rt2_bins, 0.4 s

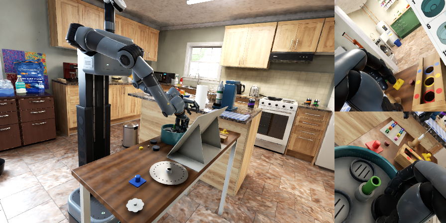R 509 196 83, 1 0 -100, 7 100 0, 37, tips 17 19 124, 26 72 125, 6 73 125, -13 42 57. L 475 457 157, 37 21 -90, -85 -32 -42, 35, tips 17 -21 124, 26 -72 125, 6 -72 124, -13 -40 66. Camera 955 -721 451, -51 83 -24, 84 54 9

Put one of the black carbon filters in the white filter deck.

0 128 128 128 128 128 128 140 128 122 128 128 132 128 128 132 128 128 128 128 128 128 128 128 128 128 100 128 134 128 128 122 128 128 122 128 128 128 128
